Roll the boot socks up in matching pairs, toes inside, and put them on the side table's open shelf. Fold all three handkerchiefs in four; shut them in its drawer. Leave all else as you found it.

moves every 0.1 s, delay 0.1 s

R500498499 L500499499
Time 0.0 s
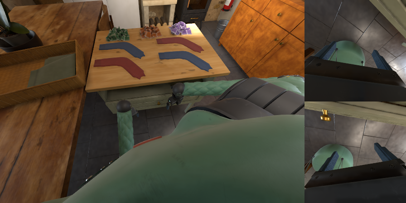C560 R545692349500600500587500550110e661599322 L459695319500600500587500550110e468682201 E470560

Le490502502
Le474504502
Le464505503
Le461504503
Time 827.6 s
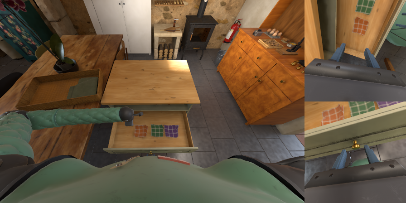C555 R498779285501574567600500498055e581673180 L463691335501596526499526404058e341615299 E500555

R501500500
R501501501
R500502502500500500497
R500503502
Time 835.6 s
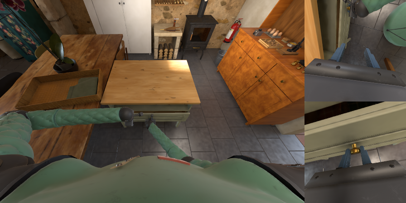C555 R499787383504575566600497498029e557683255 L463691334501596526499526404058e341615298 E500555

R499499507
R499499507
R499499507
R499499507
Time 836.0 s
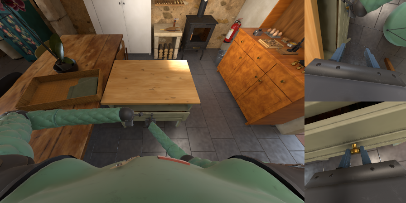C555 R499787386504575566600497498029e556683257 L463691334501596526499526404058e341615298 E500555

R499499507
R500499506
R500499506
R500499507
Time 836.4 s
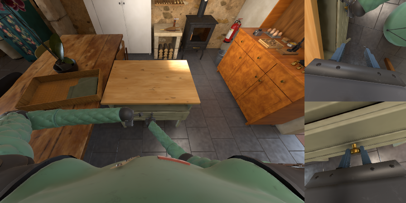C555 R499787388504575566600497498029e556683259 L463691334501596526499526404058e342615298 E500555

R500499507
R500499507
R500499500
hold
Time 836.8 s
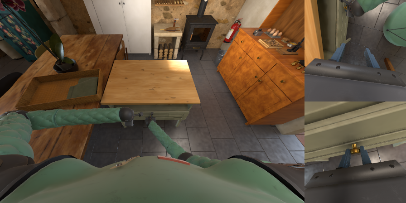C555 R499787388504575566600497498029e555682260 L463691335501596526499526404058e341615298 E500555

hold
hold
hold
hold
R500498500500500500526
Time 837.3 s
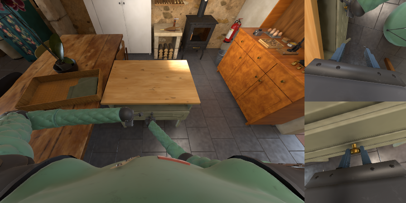C555 R499787388504575566600497497029e555683259 L463691334501596526499526404058e341615297 E500555

hold
hold
R500499500
hold
